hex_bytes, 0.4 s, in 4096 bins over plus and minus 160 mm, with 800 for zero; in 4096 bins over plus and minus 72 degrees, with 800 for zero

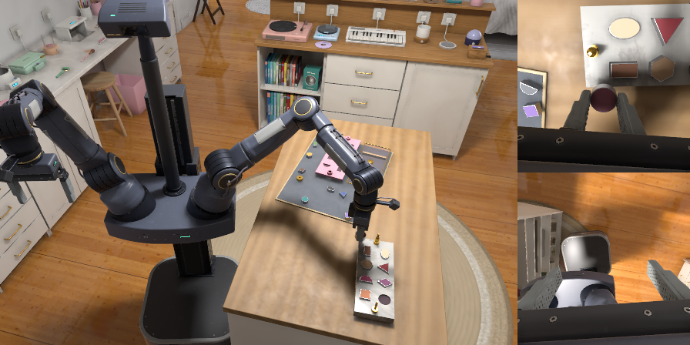R -534 699 738, 0 100 0, -100 0 -2, 110. L 317 1025 898, 5 100 -2, -34 0 -94, 33. Base. Camera 1983, -1 65 76, 100 1 0

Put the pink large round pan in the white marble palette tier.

8097FD802800800800000A5CC1982780180483FFF6800800800
